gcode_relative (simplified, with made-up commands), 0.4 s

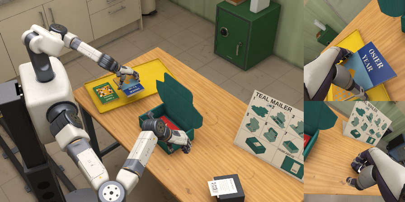R 488 -322 232, 0 0 -100, 100 0 0, 30, tips 16 24 125, 21 69 125, 4 69 125, -12 70 121, -27 72 109. L 466 313 117, 0 0 -100, -98 -17 0, 96, tips 14 15 122, 21 -109 123, 4 -108 124, -13 -107 121, -28 -102 104. Base. Camera 78 -1299 1500, 22 70 -68, 93 -36 -6

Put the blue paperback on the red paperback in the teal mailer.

T1 G91 G1 X0.0 Y0.0 Z0.0 A0.0 B0.0 C0.0 S30.3
T2 G91 G1 X-8.0 Y-90.0 Z-2.0 A-0.4 B0.1 C2.9 S93.1
T2 M100 (thumb) 1.6 -0.2 -0.6
T2 M100 (index) -0.7 -1.0 -0.7
